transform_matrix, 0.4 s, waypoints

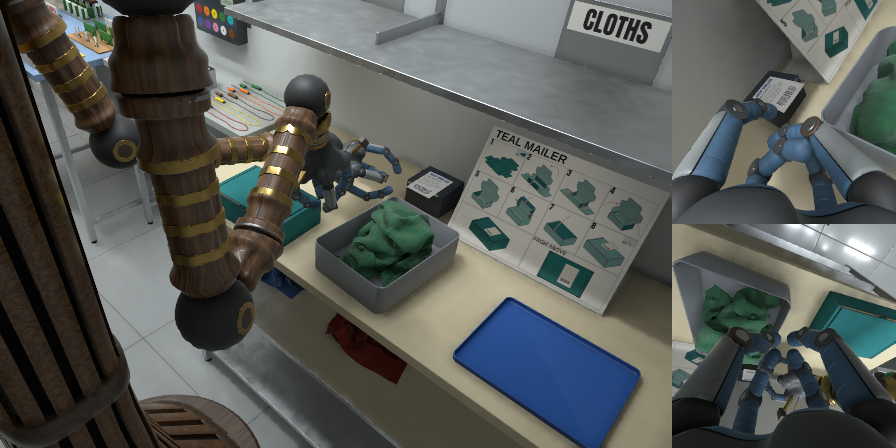R 479 -156 1062, 28 8 -96, 46 86 20, 20, tips 0 -20 179, 19 0 179, 0 20 179, -20 0 178. L 779 -134 964, 68 -62 -39, -55 -79 28, 0, tips 0 -17 151, 27 0 179, 0 24 112, -28 0 179. Base. Camera -245 -776 1733, 62 50 -61, 65 -76 4
right matrix: -0.841 0.464 0.277 0.479 0.500 0.862 0.075 -0.156 -0.204 0.202 -0.958 1.062; gripper: 0.020; thumb: 0.000 -0.020 0.179; index: 0.019 0.000 0.179; middle: 0.000 0.020 0.179; ring: -0.020 0.000 0.178
left matrix: 0.480 -0.554 0.681 0.779 -0.030 -0.786 -0.618 -0.134 0.877 0.275 -0.394 0.964; gripper: 0.000; thumb: 0.000 -0.017 0.151; index: 0.027 0.000 0.179; middle: 0.000 0.024 0.112; ring: -0.028 0.000 0.179
base: 0.000 0.000 0.000

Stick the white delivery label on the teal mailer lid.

right matrix: -0.841 0.464 0.277 0.479 0.500 0.863 0.074 -0.157 -0.204 0.201 -0.958 1.062; thumb: 0.000 -0.019 0.179; index: 0.020 0.000 0.179; middle: 0.000 0.021 0.179
left matrix: 0.432 -0.567 0.701 0.807 -0.024 -0.784 -0.620 -0.154 0.902 0.251 -0.352 0.941; thumb: 0.000 -0.020 0.147; middle: 0.000 0.026 0.112
